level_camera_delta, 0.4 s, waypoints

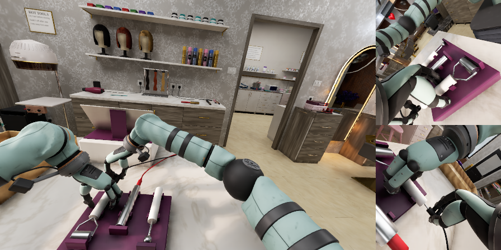R -196 345 369, 0 100 2, -99 0 -11, 8, tips 13 27 105, 19 48 105, 5 47 105. L -193 351 272, 0 100 0, -100 0 -9, 39, tips 12 -14 105, 20 -65 106, 6 -65 105. Base. Camera 1283, 4 36 93, 99 -10 0

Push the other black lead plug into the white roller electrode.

R499500493500501500492t501516495i499493497m499491496 L500510500500501500500t502499500i500498500m500499500 B500500500
